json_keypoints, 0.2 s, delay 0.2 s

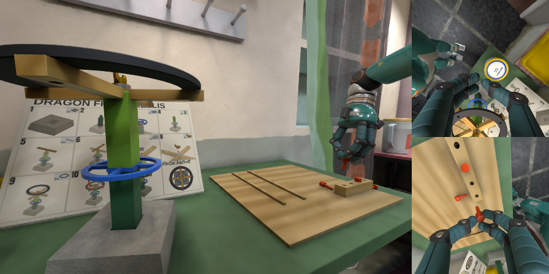R 250 -652 130, 9 32 -94, -83 54 11, 4, tips 0 -14 145, 12 11 147, -12 3 145. L 386 154 373, 0 0 -100, 96 27 0, 3, tips 0 11 145, 12 -9 146, -12 -9 146. Base. Head -40 6. Camera 178 -59 228, 76 -64 -10, -64 -76 0
{"right": {"points": [239.5, -690.7, 242.6, 259.8, -658.3, 128.3, 240.1, -645.4, 130.9], "thumb": [0.0, -13.6, 145.0], "index": [11.5, 11.4, 147.1], "middle": [-11.5, 2.9, 144.6]}, "left": {"points": [386.4, 154.5, 492.9, 397.2, 157.2, 372.9, 375.1, 150.9, 372.9], "thumb": [0.0, 10.6, 145.1], "index": [11.5, -9.4, 146.2], "middle": [-11.5, -9.5, 146.3]}, "base": [0.0, 0.0, 0.000], "head": [-0.700, 0.105]}

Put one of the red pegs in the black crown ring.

{"right": {"points": [274.8, -611.6, 293.5, 293.4, -577.6, 179.5, 276.7, -566.8, 181.8], "thumb": [0.0, -6.6, 143.0], "index": [11.5, 2.4, 144.1], "middle": [-11.5, 1.8, 143.8]}, "left": {"points": [386.7, 154.8, 492.9, 397.5, 157.4, 372.8, 375.4, 151.1, 372.9], "thumb": [0.0, 10.9, 145.2], "index": [11.5, -8.8, 146.1], "middle": [-11.5, -10.3, 146.2]}, "base": [0.0, -0.1, 0.000]}
